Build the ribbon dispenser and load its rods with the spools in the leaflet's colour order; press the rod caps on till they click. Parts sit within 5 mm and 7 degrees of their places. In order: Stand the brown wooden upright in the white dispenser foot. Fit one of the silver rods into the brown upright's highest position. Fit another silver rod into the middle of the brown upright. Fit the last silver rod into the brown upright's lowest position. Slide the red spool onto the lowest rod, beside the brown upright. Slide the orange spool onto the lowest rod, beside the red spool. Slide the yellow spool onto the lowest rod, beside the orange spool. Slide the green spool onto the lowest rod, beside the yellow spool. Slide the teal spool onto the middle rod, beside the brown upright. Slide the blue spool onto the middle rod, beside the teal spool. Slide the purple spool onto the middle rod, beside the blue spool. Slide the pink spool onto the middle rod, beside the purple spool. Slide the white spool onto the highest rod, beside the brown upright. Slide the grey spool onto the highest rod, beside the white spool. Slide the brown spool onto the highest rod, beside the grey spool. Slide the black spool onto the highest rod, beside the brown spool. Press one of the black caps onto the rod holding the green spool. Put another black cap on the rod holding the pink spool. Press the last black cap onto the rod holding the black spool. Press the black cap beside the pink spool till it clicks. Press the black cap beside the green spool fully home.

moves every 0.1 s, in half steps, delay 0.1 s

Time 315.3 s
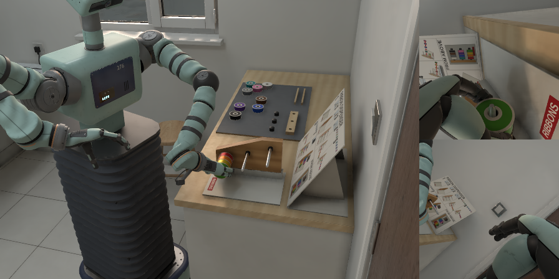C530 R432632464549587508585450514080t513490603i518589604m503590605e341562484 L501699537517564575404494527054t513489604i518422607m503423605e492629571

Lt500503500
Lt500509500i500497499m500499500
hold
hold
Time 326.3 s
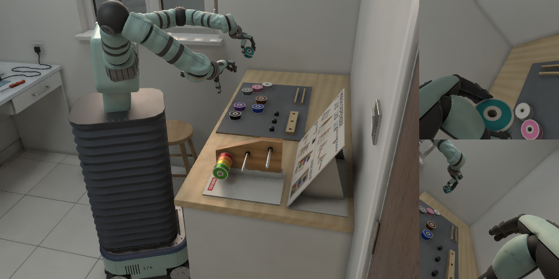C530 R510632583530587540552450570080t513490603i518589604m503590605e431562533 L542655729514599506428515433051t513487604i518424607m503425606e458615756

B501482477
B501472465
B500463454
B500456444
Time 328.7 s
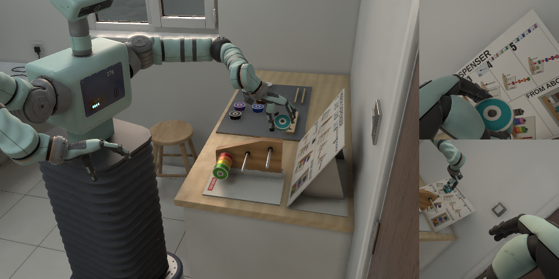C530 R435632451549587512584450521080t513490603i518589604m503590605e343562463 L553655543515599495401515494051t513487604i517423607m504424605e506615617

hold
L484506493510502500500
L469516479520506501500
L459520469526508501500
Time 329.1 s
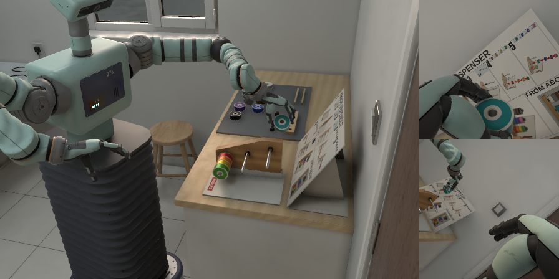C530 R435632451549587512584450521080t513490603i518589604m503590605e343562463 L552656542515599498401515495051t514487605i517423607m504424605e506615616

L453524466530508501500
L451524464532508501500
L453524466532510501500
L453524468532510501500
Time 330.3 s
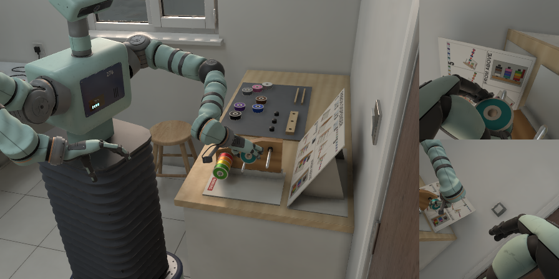C530 R435632451549587512584450521080t513490603i518589604m503590605e343562463 L522674521518577561403505523051t513487604i517423607m503424605e496622573

L469516483518506501500
L482508493
L494500500502502500500
hold
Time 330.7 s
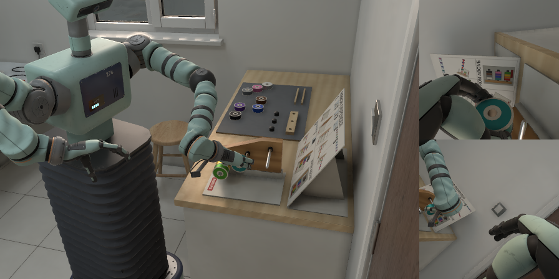C530 R435632451549586512584450521080t513490603i518589604m503590605e343562463 L516678517521568570404501528051t513487604i517423607m503424605e489625564

hold
Lt498489499i501501501
hold
L498496504
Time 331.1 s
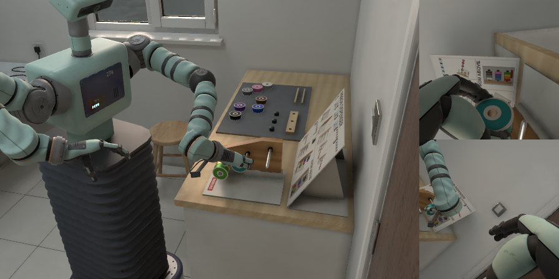C530 R435632451549587512584450521080t513490603i518589604m503590605e343562463 L516678517521568570404501528051t513487604i517423607m503424605e489625564

hold
L500498506
hold
hold
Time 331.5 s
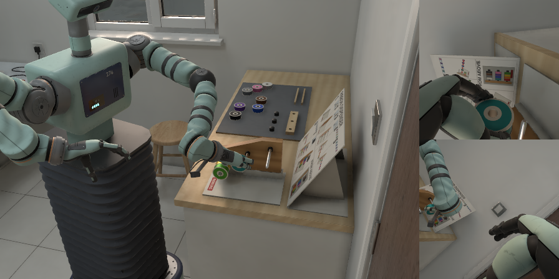C530 R435632451549586512584450521080t513490603i518589604m503590605e343562463 L516678517521568570404501528051t512487605i518422607m503424606e489625564

hold
L500524504502498500500
L502554506
L502562510502498500500t501489498i499502500
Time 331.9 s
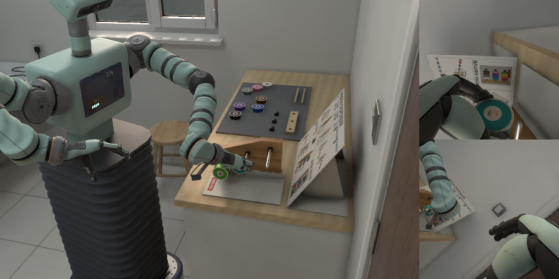C530 R435632451549587512584450521080t513490603i518589604m503590605e343562463 L516681517521567571404501528051t512487605i518422607m503424606e488627564

L503554516502498500500
L505530526
L509508536
L509498542
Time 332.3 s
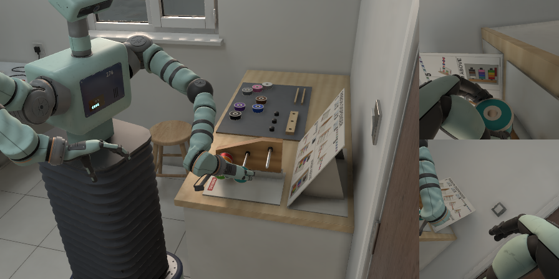C530 R435632451549586512584450521080t513490603i518589604m503590605e343562463 L517692521520566572404500526051t513487604i518423607m503424605e487634564

L509496544500500500500
L514494557
L518494573
L519494579
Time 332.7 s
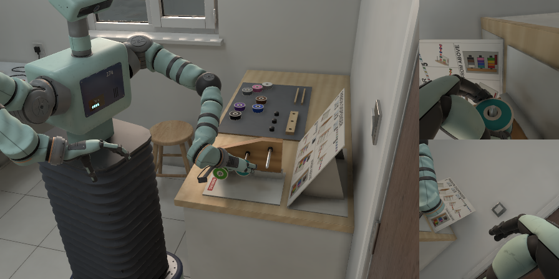C530 R435632451549586512584450521080t513490603i518589604m503590605e343562463 L520692532520566572404500527051t513487604i518423607m503424605e494633574

L519494575
L514494559
L509496540
L503498520
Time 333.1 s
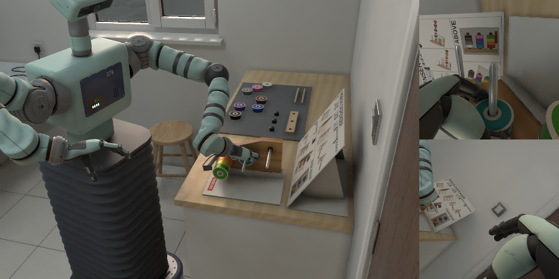C530 R435632451549586512584450521080t513490603i518589604m503590605e343562463 L524691546520566572404500527051t513487604i518423607m503424605e501630587

L500498508
L500496504
L500496502
Lt500492499i500501500m501508499
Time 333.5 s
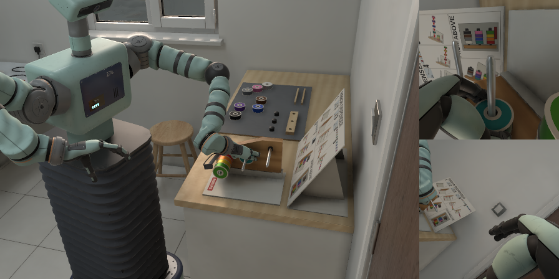C530 R435633451549586512584450521080t513490603i518589604m503590605e343562463 L524691548520566572404500527051t513487604i518423607m503424605e502629589

Lt500497500m500503500
Lt500501500i500499500m500499500
Lt500501500i500498500m500499500
Lt500502500i500498500m500498500
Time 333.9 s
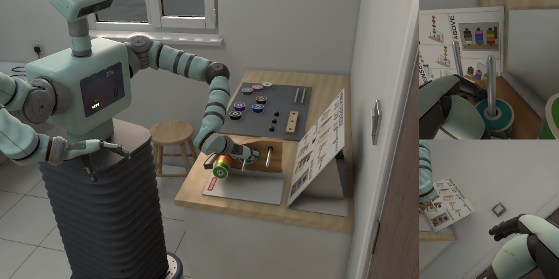C530 R435632451549587512584450521080t513490603i518589604m503590605e343562463 L524691548520566572404500527053t513488605i518422607m503423606e501629589

Lt500502500i500498500m500498500
Lt500503500i500498500m500497500
Lt500502500m500499500
L498494500m500501500
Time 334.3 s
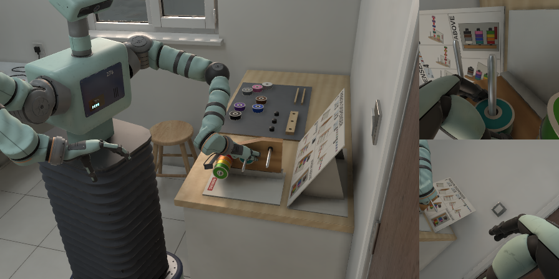C530 R435632451549587512584450521080t513490603i518589604m503590605e343562463 L524691548520566572404500527057t513490605i518420607m503421606e501629589

L495478484t500501500
L489460468t500507500i500497499
L489446464498500500500t499508500
L495440472494500500500e501446478
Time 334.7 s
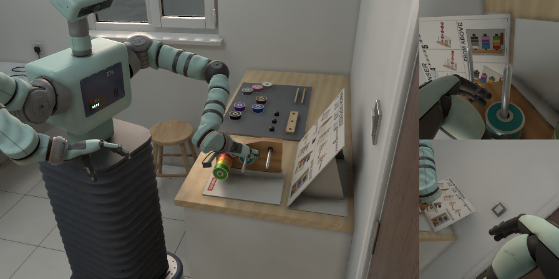C530 R435632451549587512584450521080t513490603i518589604m503590605e343562463 L523687544520566572404500527060t513493605i518418606m503422606e501627586

L512440496484498501500
L529442521474494501500i500501500
L539446535466494501500t500501500i500503500
L543452539464494503500i500504500
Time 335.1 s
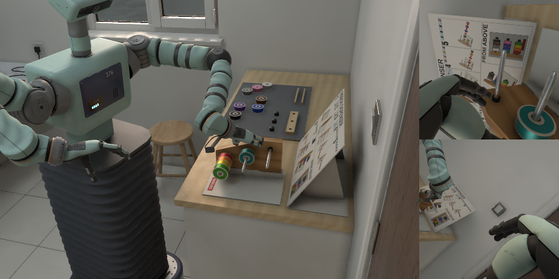C530 R435633451549586512584450521080t513490603i518589604m503590605e343562463 L526675541518574565403503525067t513499605i518416606m503422606e504616589

L543454539464494503500i500504500
L541454537466494501500e507496584
L541454537466494501500e501500582
L541454537464494501500
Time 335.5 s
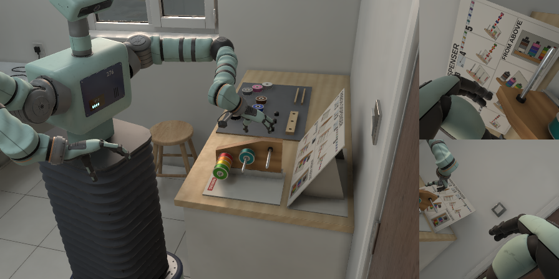C530 R435632451549586512584450521080t513490603i518589604m503590605e343562463 L536664550515591540402508518066t513500605i518421606m503422606e507613608

L541456539464494501500
L541456539464494501500
L543454539464494501500
L541456539466494501500
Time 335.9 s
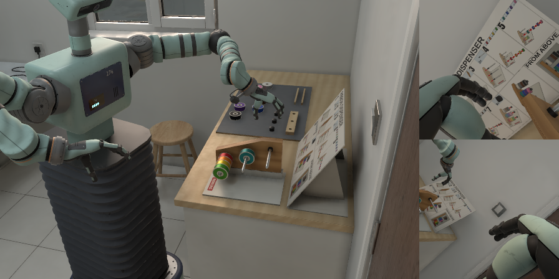C530 R435632451549586512584450521080t513490603i518589604m503590605e343562463 L545655557513598514401511511066t513500605i518421606m503422606e505611626

L535462533470494501500
L527470525476496501500
L514482514486498500500
hold
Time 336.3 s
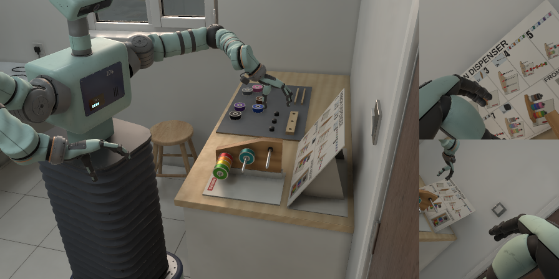C530 R435632451549587512584450521080t513490603i518589604m503590605e343562463 L553648563512599494401512505066t513500605i518421606m503422606e502608638

L498498502500500500500
L498498500
B500500501
B498504508
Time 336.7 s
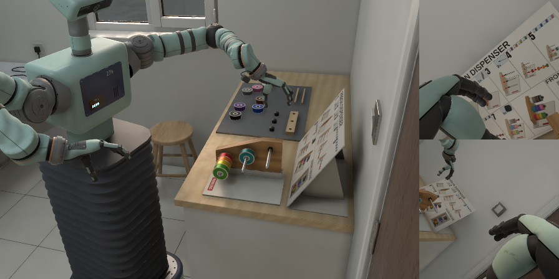C530 R435632451549587512584450521080t513490603i518589604m503590605e343562463 L553648563512599493401512505066t513500605i518421606m503422606e501608639

B495511522
B493519537
B490526550
B487531560
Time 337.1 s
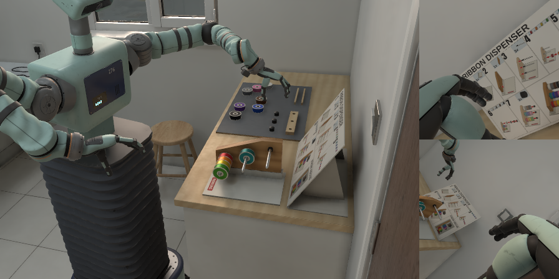C530 R445633461548586517582450527080t513490603i518589604m503590605e350562465 L553647582513599495401512497066t513500605i518421606m503422606e497608651

B485533567
B485534569
B485534567
B486531562
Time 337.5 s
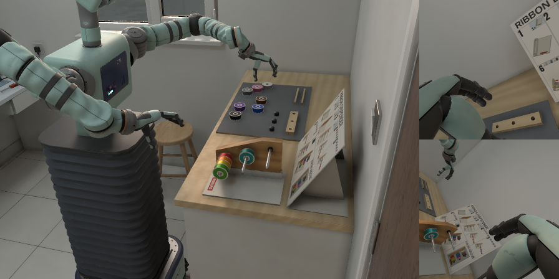C530 R468632492543587525575450544080t513490603i518589604m503590605e372562475 L549648632513599497403512477066t513500605i518421606m503422606e480608686

B489526553
B492520540
B495513525
hold
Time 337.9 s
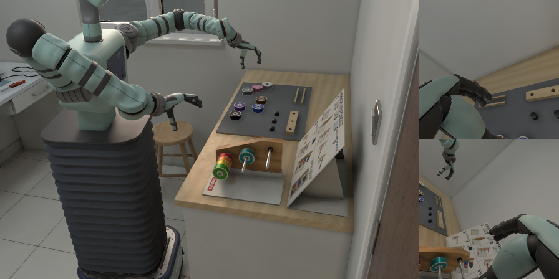C530 R478632515539587531568450554080t513490603i518589604m503590605e389562486 L539648665514599498408512464066t513500605i518421606m503422606e461608711

hold
hold
hold
hold
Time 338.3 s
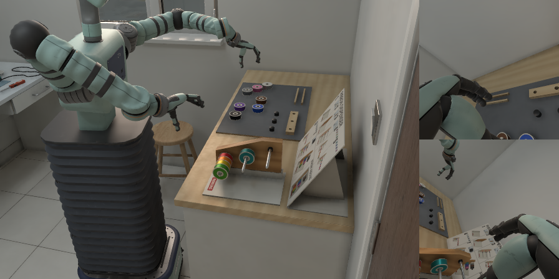C530 R480633516539586532567450554080t513490603i518589604m503590605e391562487 L538648667513599499408512462066t513500605i518421606m503422606e459608714

hold
hold
hold
hold
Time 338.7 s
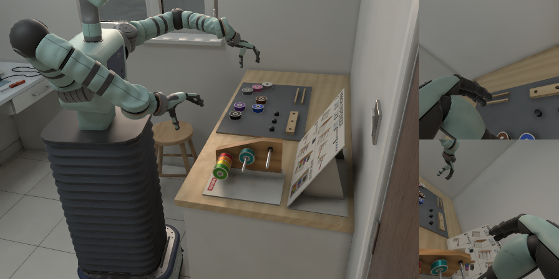C530 R479632517539587532567450555080t513490603i518589604m503590605e391562487 L538648668514599499408512462066t513500605i518421606m503422606e459608714

L502524512490496496500t500504500i500496500m500496500
L503554530478492491500t500510499i500491499m500490500
L505572542472490489500i500491499
L506580546468488487500
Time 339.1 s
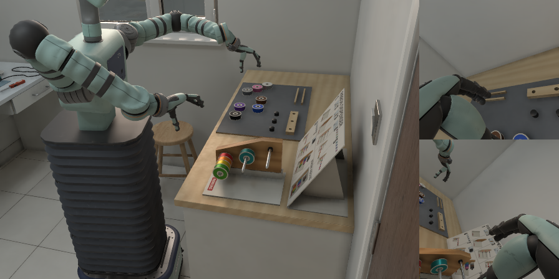C530 R479633516539586532567450554080t513490603i518589604m503590605e391562487 L539656671518598489410512457079t512506604i518415605m503415606e456611716

L506584546468486487500
L507584544468486485500
L507584542466486485500
L507586544466486487500
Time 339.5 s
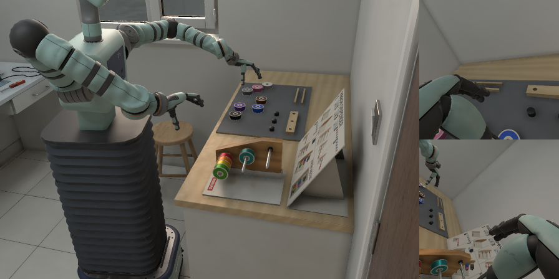C530 R479632516539587532567450555080t513490603i518589604m503590605e391562487 L541675680529590469416508446081t513509604i518413605m503412606e449620722

L509586544468486485500
L507584542468488485500
L505574538472490489500e484558491
L503556530478490491500e490548490
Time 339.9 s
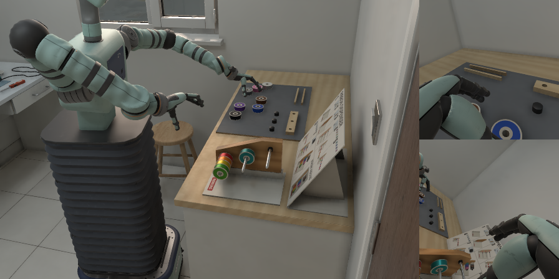C530 R479632516539587532567450555080t513490603i518589604m503590605e391562487 L544693689541578452422502438081t513510604i518413605m503412606e444633722

L501530516488494494500
L500508504
hold
hold
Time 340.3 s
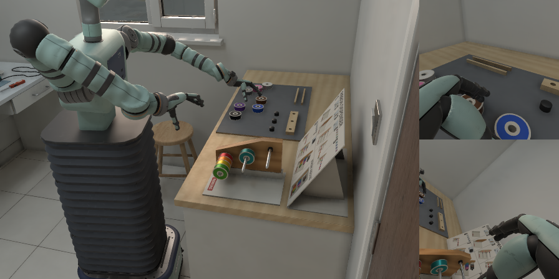C530 R479632516539587532567450555080t513490603i518589604m503590605e391562487 L544699692545572447424500435081t513510604i518413605m503412606e442640721

hold
hold
L504510492500498500500t500492501i500504501m500504500
L511526484
L515532482500498498500i500503500m500504500
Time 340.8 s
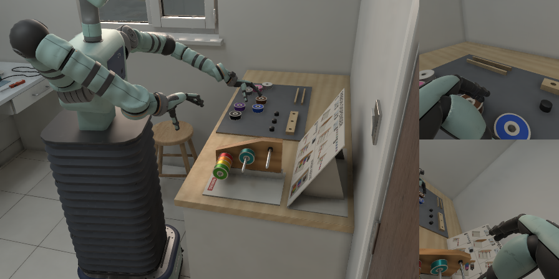C530 R479632516539587532567450555080t513490603i518589604m503590605e391562487 L545700691545572448424500435081t513509604i518413605m503412606e443641720

L515530482t500496500m500504500
L513530482500498500500t500496500m500504500
L511526482t500496500m500504500
L506514490t500496500i500492498m500504500
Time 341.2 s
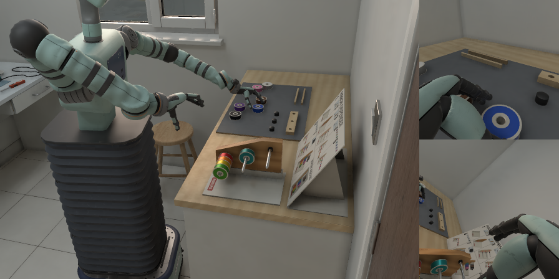C530 R479632516539587532567450555080t513490603i518589604m503590605e391562487 L549708687546572448425500434068t513500605i518421607m503418606e446648714

Lt500496500m500505500
Lt500496500m500505500
Lt500496500m500505500
Lt500496500m500505500
